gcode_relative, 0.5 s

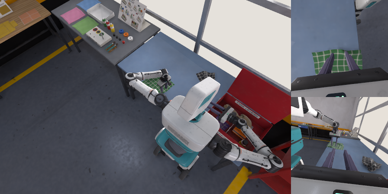R 349 -6 214, 3 98 -17, 100 -3 0, 36. L 300 427 43, 0 0 -100, -100 9 0, 46. Base. Camera -379 -138 1489, 30 39 -87, 69 -72 -8

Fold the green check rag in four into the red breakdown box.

T2 G91 G1 X0.0 Y0.0 Z-20.1 A0.0 B0.0 C-1.4 S45.7
